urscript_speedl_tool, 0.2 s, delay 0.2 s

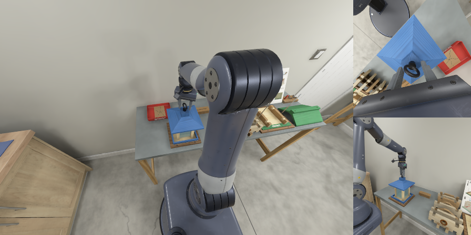R 48 479 481, 0 100 0, -97 0 26, 48. Base. Head -12 50. Camera 756, 0 77 64, 100 0 0

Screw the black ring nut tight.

speedl(in_tool([-0.003, 0.001, -0.003, -0.01, 0.00, -1.19]), a=5)
rq_move(255)
set_base([0.000, 0.000, 0.00])
set_head([0.00, 0.00])
